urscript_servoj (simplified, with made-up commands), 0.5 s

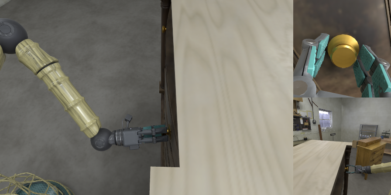R joints 104 -5 -52 120 -148 -61 -9, 597 -761 81, 51 -86 1, -51 -30 80, 57. Torso joints 762. Camera 288 -892 772, 51 30 -81, 43 -90 -6
servoj([1.8189, -0.0940, -0.9056, 2.0872, -2.5840, -1.0729, -0.1612])
rq_move(125)
set_torso([0.762])

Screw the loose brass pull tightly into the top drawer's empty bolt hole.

servoj([1.5136, -0.2674, -1.1912, 2.0874, -2.6059, -0.8773, -0.8304])
rq_move(181)
